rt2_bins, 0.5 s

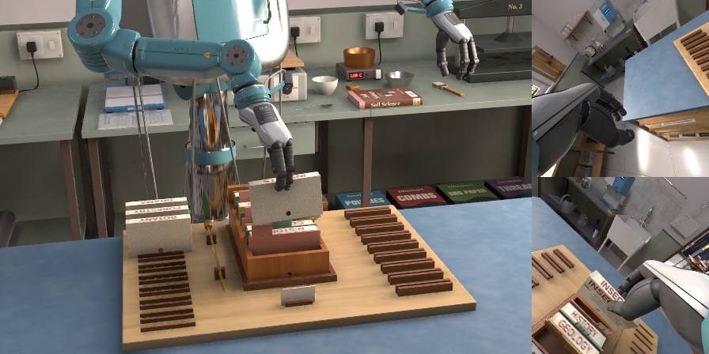R 550 -225 213, 5 10 -99, 94 -35 1, 13, tips 18 33 124, 18 61 125, 4 60 124. L 423 401 281, 0 0 -100, -100 0 0, 29, tips 15 -25 124, 21 -69 125, 4 -69 125. Base. Camera 1504 -1012 690, -73 58 -36, 63 78 -3

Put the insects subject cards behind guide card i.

0 128 128 105 128 128 128 254 128 128 128 128 128 128 128 128 128 128 128 128 128 128 128 177 128 128 128 128 128 128 128 128 128 128 128 128
